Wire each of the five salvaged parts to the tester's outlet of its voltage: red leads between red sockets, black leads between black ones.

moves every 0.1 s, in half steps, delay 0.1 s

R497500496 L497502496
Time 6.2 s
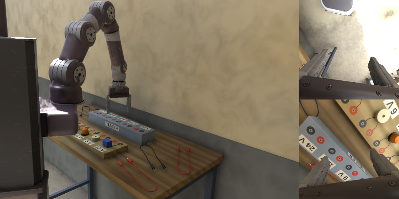C514 R465596556500600499404500471094e448476522 L316585526499600501404500472094e324468486

R497496496 L497496496
R497484496e508500517 L497486496e506492515
R499468496e510484517 L497472496e504476518
R500456498e508474517 L497458496e504464516
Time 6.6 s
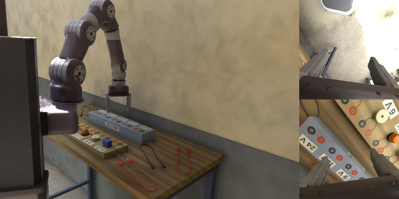C514 R465592556500600499404499471094e448473522 L316581526499600500404500472094e324465486

R497448496e506468511 L497448496e507460509
R497452496e506470513 L497452496e506462511
R497456496e508474517 L497458496e506466515
R497460496e511476519 L497462496e504468518
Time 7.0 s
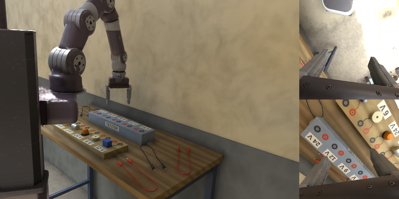C514 R465583556500600499404500471094e448465521 L316571526499600500404500472094e324457485

R497460496e511476519 L498460498e504466518
R499460496e511476519 L497462496e505466520
R499458496e508474517 L497460496e504466518
R497458496e508476517 L497460496e504466518
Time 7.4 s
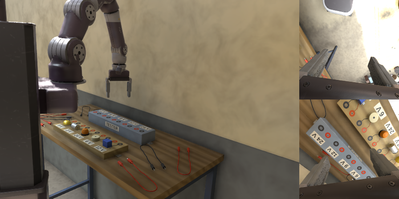C514 R465572556500600499404500471094e448454521 L316561526499600500404500472094e324446485

R497466496e511480523 L497468496e503470522
R497482496e514494526 L497484496e502482528
hold
hold
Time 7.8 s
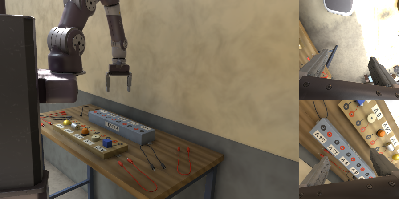C514 R465568555500600499404499471094e448449522 L316557526500600500404500472094e324441486

hold
hold
hold
B501500498
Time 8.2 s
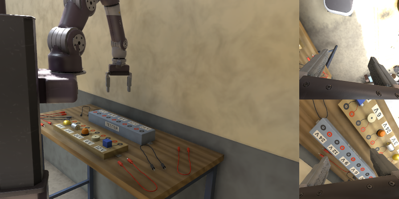C514 R465568555500600499404499471094e448449522 L316557526499600500404500472094e324441487

B504500492
B510500483
B515500473
B520500464
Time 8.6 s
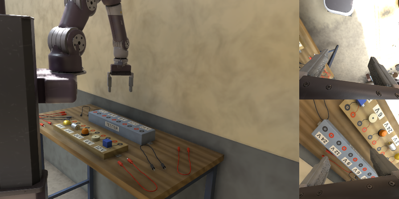C514 R469568555500600499403500476094e451449522 L319557533499600501403500477094e325441493

B524499456
B528499448
B532498441
B535498434
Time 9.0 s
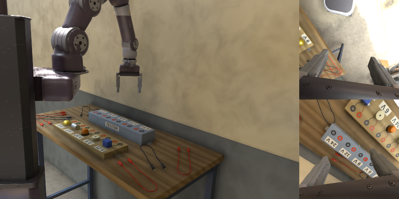C514 R479568553500600499401499488094e456449523 L328557550500600500401500489094e328441507

B538498429
B540498425
B541498423
B543497420
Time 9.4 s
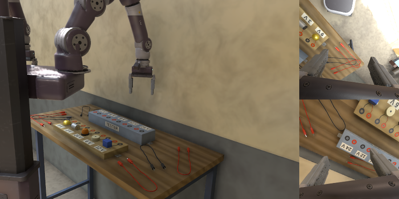C514 R495567545500600500401500510094e468449523 L346557575500600501401500511094e339441534

B544497418
B545497418
B544497419
B543497421
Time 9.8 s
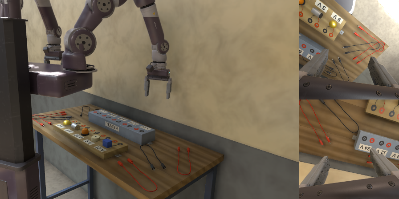C514 R516568533499600499407499537094e484451518 L382557603500600500407500538094e365442568

B540497425
B538498429
B535498434
B532499440
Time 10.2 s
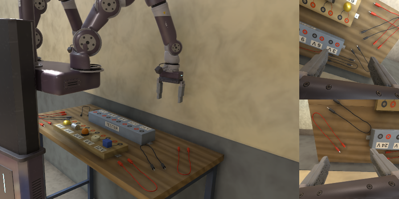C514 R528568519499600500417499556094e494451511 L412557616500600500418500557094e388441585

B529499447
B525499455
B520499463
B515500472
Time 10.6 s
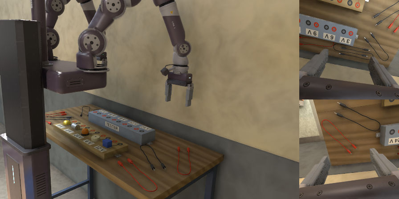C514 R534568509499600500426499567094e499451505 L433557621500600500427500568094e405441594

B510500481
B505500491
hold
hold
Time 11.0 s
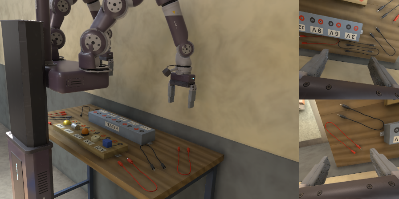C514 R536568506499600500429499570094e500451504 L438557622500600501429500571094e409441596

hold
hold
hold
E510502
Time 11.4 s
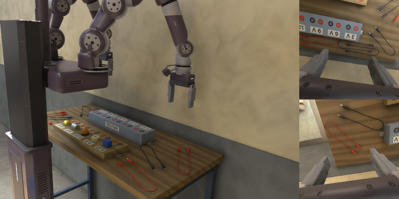C514 R535568506499600500429500570094e501451504 L438557622500600501429500570094e409442596

E535507
E564513
E583517
E582516
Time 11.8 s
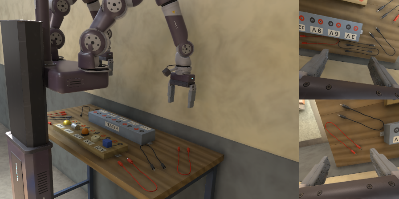C514 R536568506499600500428499570094e501451504 L438557622500600501429500570094e409442596

E559512
hold
hold
hold
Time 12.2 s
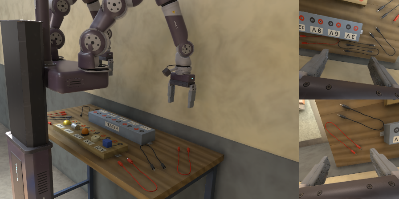C514 R536568506499600500428500570094e501451504 L438557622500600501429500570094e409442596

hold
hold
hold
R496498504499508501460
R491498511496516501460
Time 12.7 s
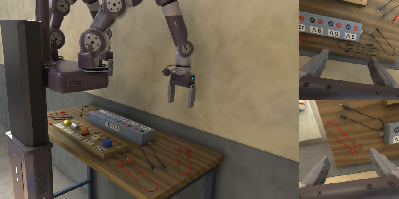C514 R535568506499600499430499572083e501451504 L438557622500600501429500570094e409442596

R486498523492524503460
R481500535489530503473
R474500548490532501500
R469498559490532499500
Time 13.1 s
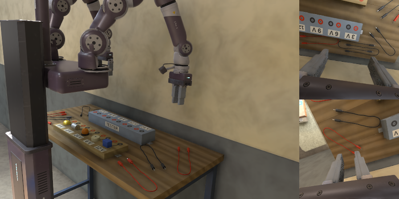C514 R533568512497600493444504583028e500451509 L438557622500600501429500570094e410442596

R463498568489532497500
R460502573487534496500
R459508575489534494500
R459514575490532490500
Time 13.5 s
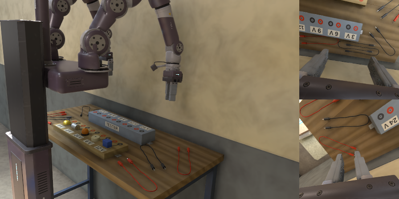C514 R524569529497599483469515594028e496451524 L438557622500600501429500570094e409442596

R459524575492532489500
R459532575493532487500
R459540575493530484500
R459546575493530484500
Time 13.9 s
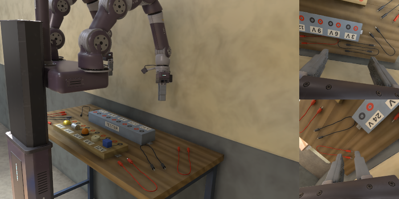C514 R517575543502597477490523597028e492455535 L438557622500600501429500570094e409441596

R457554576496530482500
R457558576497528480500
R459562575500528480500
R457566573503528477500
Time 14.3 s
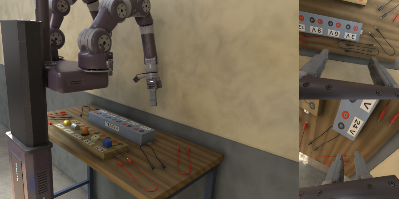C514 R508588562512595471518527595028e485470555 L438557622500600501429500570094e409441596

R459570569504528476500
R462570566506526477500
R467566558509526477500
R472562548511524477500
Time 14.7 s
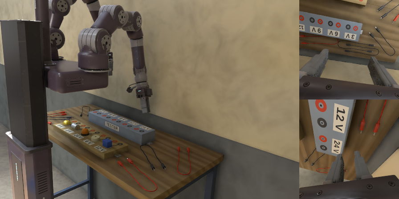C514 R500603576523593470540519590028e475486567 L438557622500600501429500570094e409441596

R477558537514524477500
R480550525514522477500
R486538517513518482500
R491526508511512489500
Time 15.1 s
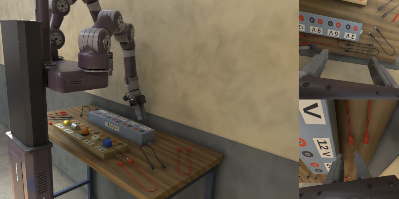C514 R496613582532591473555505584028e470496571 L438557622500600500429500570094e409441596

R497514503
hold
hold
hold
hold
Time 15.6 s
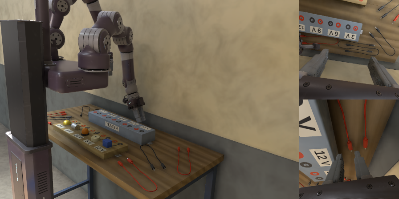C514 R495616583534591476558500582028e468500571 L438557622500600500429500570094e409441596

hold
R500496497
hold
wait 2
R503516497499502496493
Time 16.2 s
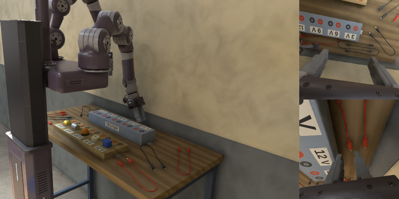C514 R495616583534591476558500582028e468499571 L438557622500600500429500570094e409441596

R506534497496500493500
R507542499494500491500
R507540499494500491500
R506534494496500493500
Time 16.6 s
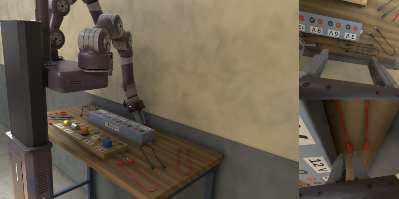C514 R496622583538589473558500581021e467507572 L438557622500600500429500570094e409441596

R503526494499500496500
R501518496500500497500
R500510497
R501504499
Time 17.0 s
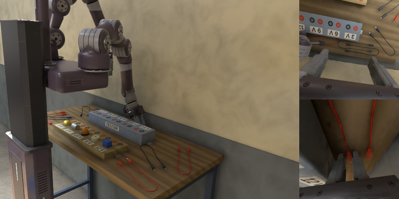C514 R497628583541586471558500581021e466515573 L438557622500600500429500570094e409441596

hold
hold
R499500499500500500480
hold
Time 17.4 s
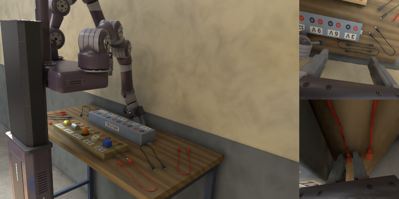C514 R497629583541586471558500581020e466516573 L438557622500600500429500570094e409441596

hold
hold
hold
hold
R500486497 L499498499506506500460
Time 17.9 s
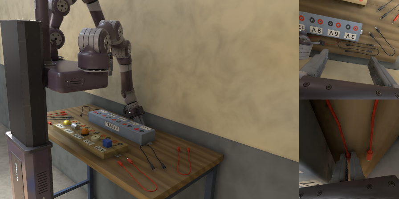C514 R497629583541586470558500581012e466516573 L438557622500600500429500570094e409441596

R500472497501498501500 L496498499513514501460
R500456494508492509500 L492496500518522501460
R499444490517486517500 L487496501521528501473
R492434480520484526500 L483496506521530501500
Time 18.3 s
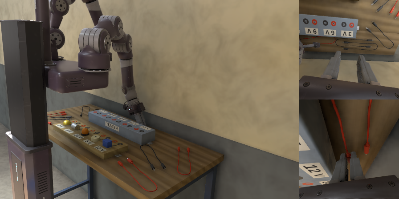C514 R497622583538589477555499584012e467509572 L437557623500599510438492578027e409441594

R485432473520484528500 L477496508521532501500
R480432466517486531500 L475496511520534500500
R475436457515488533500 L472496511517534500500
R470442453515490535500 L470498513514536500500
